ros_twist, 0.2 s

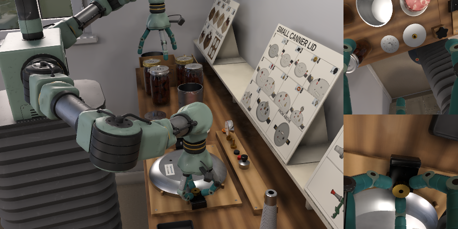R 398 -393 30, -1 0 -100, -89 46 1, 30, tips 0 -23 132, 20 11 132, -20 11 132. L 459 160 299, 0 0 -100, 0 -100 0, 142, tips 0 82 147, 71 -41 147, -71 -41 147. Base. Camera 129 -1177 673, 24 87 -43, 96 -29 -5

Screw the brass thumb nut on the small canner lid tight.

right_twist: {linear: {x: 0.000, y: -0.002, z: -0.002}, angular: {x: 0.01, y: 0.00, z: 2.21}}
right_gripper: {position: 0.030}
right_thumb: {thumb_x: 0.000, thumb_y: 0.000, thumb_z: 0.000}
right_index: {index_x: 0.000, index_y: 0.000, index_z: 0.000}
right_middle: {middle_x: 0.000, middle_y: 0.000, middle_z: 0.000}
left_twist: {linear: {x: 0.000, y: 0.000, z: 0.000}, angular: {x: 0.00, y: 0.00, z: 0.00}}
left_gripper: {position: 0.142}
left_thumb: {thumb_x: 0.000, thumb_y: 0.000, thumb_z: 0.000}
left_index: {index_x: 0.000, index_y: 0.000, index_z: 0.000}
left_middle: {middle_x: 0.000, middle_y: 0.000, middle_z: 0.000}
cmd_vel: {linear: {x: 0.000, y: 0.000}, angular: {z: 0.00}}
